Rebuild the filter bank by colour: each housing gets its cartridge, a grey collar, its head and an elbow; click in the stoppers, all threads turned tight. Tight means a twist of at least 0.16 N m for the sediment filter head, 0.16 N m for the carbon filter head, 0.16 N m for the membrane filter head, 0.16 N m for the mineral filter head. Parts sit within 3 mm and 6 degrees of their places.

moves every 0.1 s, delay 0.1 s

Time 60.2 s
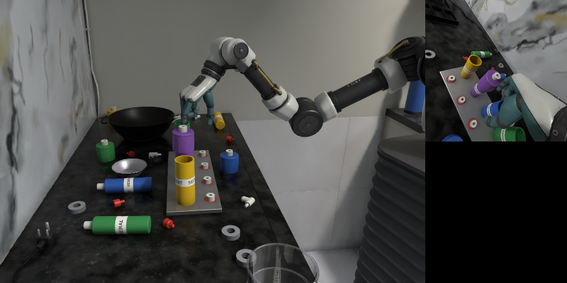C522 R492586487499600501420500440043t515506624i512586625m506544575r490540566l479539560e572587507

R510499468i503502500
R496500469i502504500
R485499474i501507500
R476499484i499508500
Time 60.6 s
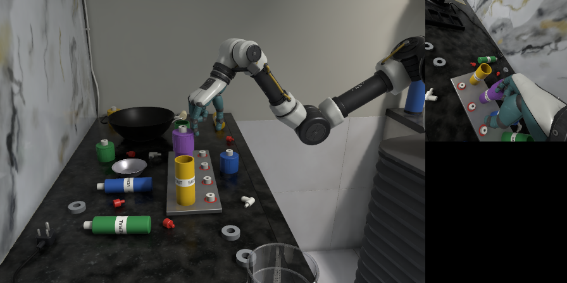C522 R496586476500600501420500439040t515506624i517580625m506544575r490540566l479539560e573589498

R472499496i498508500
R473499510i498507500
R478499522
R489498529i498500500
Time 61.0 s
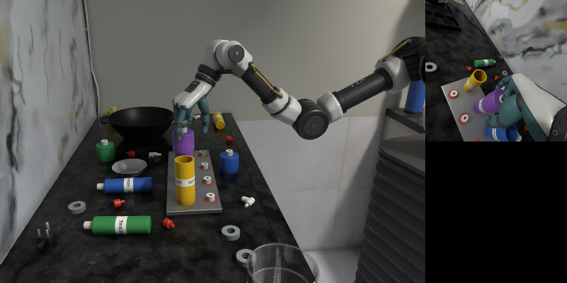C522 R486586473500600501421501439045t515507624i517591625m506544575r490540566l479539560e569582493

R501497531i498497500
R515498527i498494500
R525498521i499492501
R532498509i501490501
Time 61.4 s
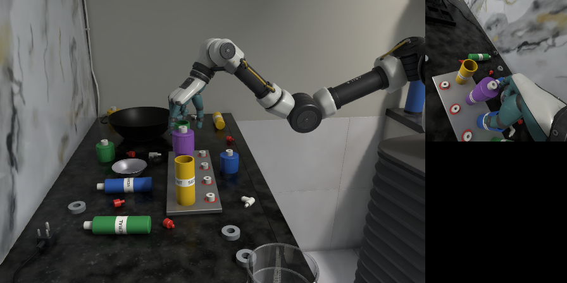C522 R484586484500600501420500439048t515506624i513596624m506544575r490540566l479539560e568581502

R534498497i503486502
R531499481i504488501
R522500470499497499500i504493501
R507499468500491499500
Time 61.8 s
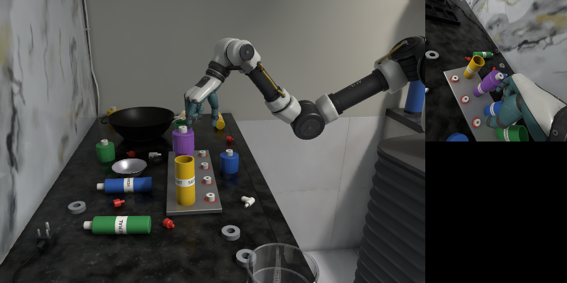C522 R495586486499600501420500440042t515506624i514583625m506544575r490540566l479539560e573589506

R492500472500484500500i501503500
R478499479500479500500i500505500
R469499485500478500500i499506500
R467497494500479500500i499506500
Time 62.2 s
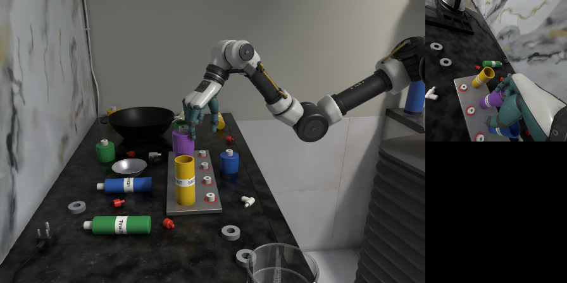C522 R493587474500600500432500427041t515507624i516582626m506544575r490540566l479539560e571585498

R472497501500481500500t500505500i499502499
R485497504500487501500i499502499
Rt500505500
R502498500t500504500i500502500
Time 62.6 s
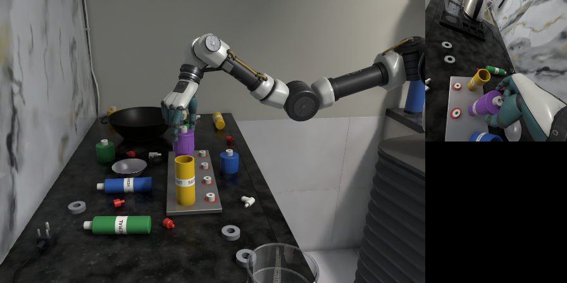C522 R481586473500600501453501412040t515510624i515587625m506544575r490540566l479539560e563569496

R502498500
Rt500503500
Rt500501500i500495501
R501499499t500505500i500490501m500500498r500500498l500501498
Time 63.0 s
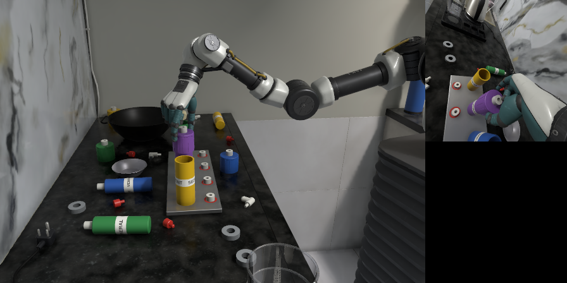C522 R481586473499600501454500411038t515513624i515589625m506544575r490540566l479539560e563569496

Rt501511499i501486500m500500497r500500497l501500497
Rt501513499i501487499m500500497r500500497l501500497
Rt501515498i501487498m500500497r500500497l501501497
Rt501516498i501487498m500500497r500500497l501501498
R502498499500504500500m500500497r500500497l500500498
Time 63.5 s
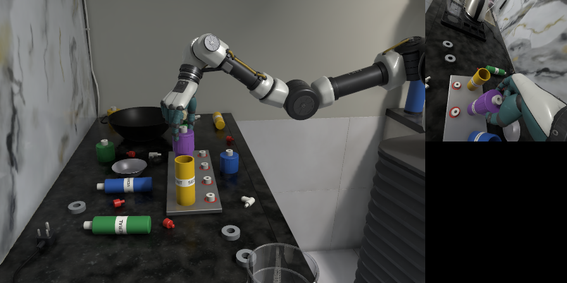C522 R481586473499600501454500411033t515514625i515581626m507544571r490540562l479539556e563569496

R502498499499512500500m500500497r500500497l500500498
R502498499499520500500m500500497l500500498
R502498499500526500500m500500497r500501497l500501498
R501498499500529500500
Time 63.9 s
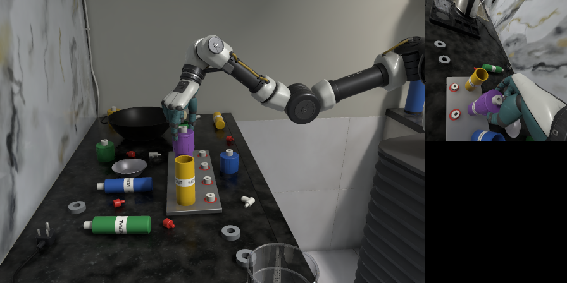C522 R482587473500600500442500419032t512515624i517581625m507544567r490540559l479540553e564573496

R501498499500530501500t507515498m500500497l500501499
R501498500500527501500t509515498i499487499m500501498r499501499l500501499
R501498499500520501500
R502498500500494500500t513516498m500501499r500501499
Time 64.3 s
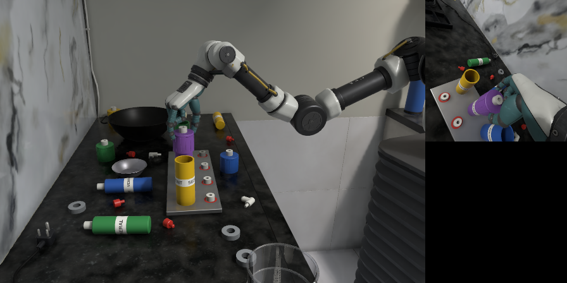C522 R482587473500600500416500446032t508515624i517581626m507544564r490541557l478541552e568580492

hold
R502498498
hold
hold
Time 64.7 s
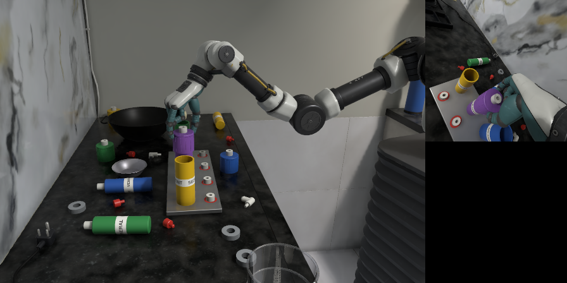C522 R481586474499600500418499442033t514516624i515582626m507545563r490542556l478542551e568579493

R503498496t505509499i500491499r500501500
R503497496t501501500i500499500r500501500
Rt500498500i500502500r500499500
R503495497500499500500t501497500i501504500r500499500
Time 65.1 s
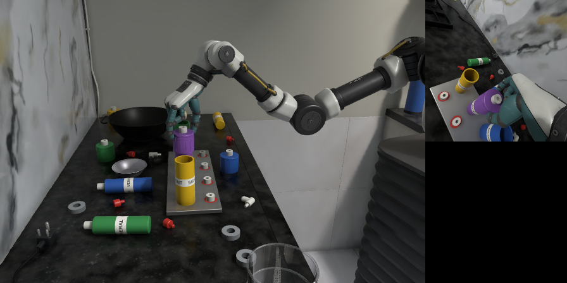C522 R481586474499600500418500442034t512515624i515583626m507545563r490543556l478542551e568579493

R502489498t502491500i501508500m500499502r500499501l500499501
R501481500500500500500t502490500i500506500m500499505r500500504l500499504
R501472500500505498500t502493500i500502500m500500506r500499503l500499503
R502467500499511495500t501498500m500500506r500499506l501499506
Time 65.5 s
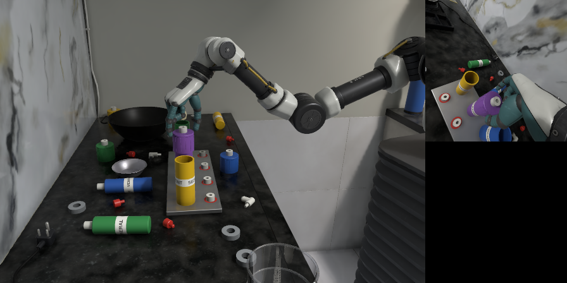C522 R482583473499600500419499442046t514506624i515590626m507544565r490541558l478541553e567577492

R502471497498520492500m500500506
R503480497497527491500t500506500i500496500m500499505r500500505l501499504
R503487496497530491500
R503488498497528492500t500505500i500496500
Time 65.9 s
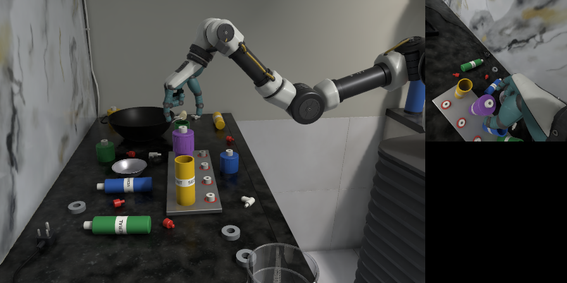C522 R482573473509600496407507463046t515505624i515588626m507544573r490540564l479539559e564569487

R503491498498522494500t500501500i500499500
R503493499499515496500t500505500i500495500m500500499l500500499
R502496499500508498500t500501500i500498500m500500501l500500501
R501497499500503500500t500505500i500495500m499500500l500500499
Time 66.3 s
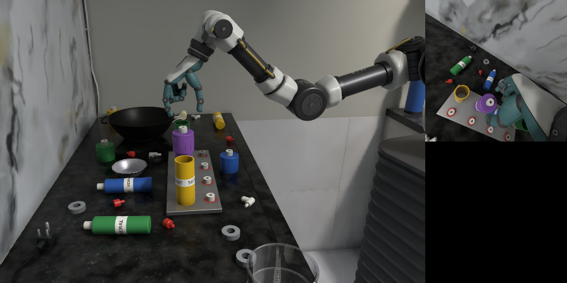C522 R483570472515598489401515494038t515510624i515584626m507543574r491541565l479539559e564566483

Rt500499500i499500500m500500501l500500501
R502498499
Ri500502500
hold
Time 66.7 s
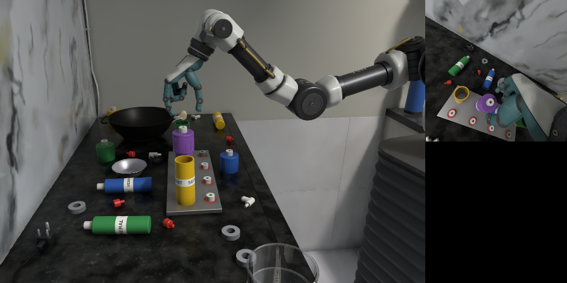C522 R483569472515598489401515496036t515511624i515582626m506543574r491541566l479539560e564565483

hold
B502502500
B507507500
B516514500
B524522499
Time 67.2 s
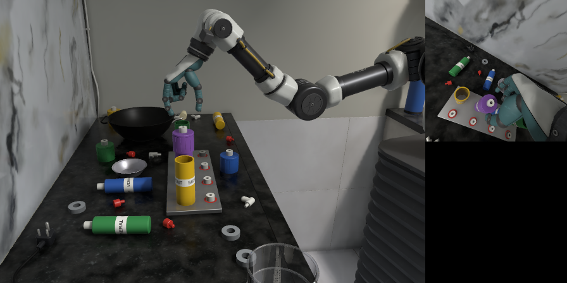C522 R482569470515598488401515496037t515511624i515583626m507543575r491541566l479539560e563565481

B531529499
B536533499
B541537499
B543539499
